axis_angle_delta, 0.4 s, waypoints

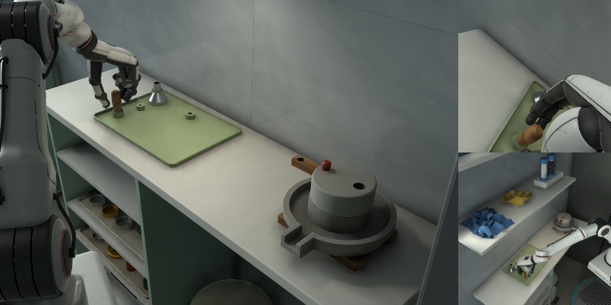R 359 695 65, 0 -1 -100, 92 39 0, 40, tips 21 35 176, 34 97 178, 9 97 178, -14 57 93, -31 56 84. Camera 92 -653 728, 35 77 -53, 91 -42 0

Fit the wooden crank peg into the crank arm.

position: 0.2 0.2 0.0; gripper: 2.9; thumb: 0.0 0.5 0.0; index: 0.0 -0.7 0.0; middle: 0.0 -0.7 0.0; ring: 0.0 0.0 -0.1; little: 0.1 0.0 0.0
